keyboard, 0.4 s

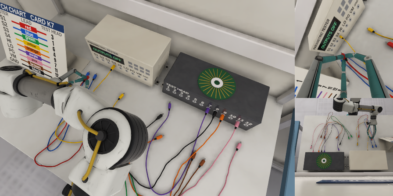R -282 615 404, 31 65 70, -26 76 -59, 7, tips 0 -7 198, 11 5 199, -11 5 199. Base. Camera 724, 0 89 45, 100 0 0

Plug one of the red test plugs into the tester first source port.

> a14 f39 w55 i1 q1 l1 x7
